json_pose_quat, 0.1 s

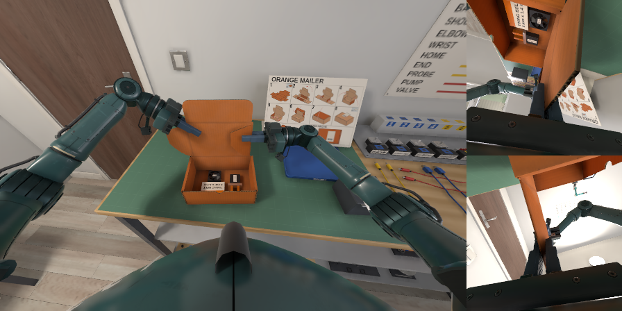R 529 -40 1027, -2 100 0, -100 -2 1, 7. L 529 119 1049, 0 -79 -61, 100 1 -1, 3. Base. Head 0 45. Camera 111 0 1355, 71 0 -71, 0 -100 0
{"right": {"position": [0.529, -0.040, 1.027], "rotation": [0.492, -0.503, 0.496, 0.510], "gripper": 0.007}, "left": {"position": [0.529, 0.119, 1.049], "rotation": [0.310, 0.631, 0.639, -0.311], "gripper": 0.003}, "base": [0.000, 0.000, 0.000], "head": [0.001, 0.785]}

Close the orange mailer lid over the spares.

{"right": {"position": [0.531, -0.041, 1.027], "rotation": [0.493, -0.501, 0.498, 0.508], "gripper": 0.000}, "left": {"position": [0.528, 0.119, 1.049], "rotation": [0.309, 0.634, 0.636, -0.313], "gripper": 0.043}}
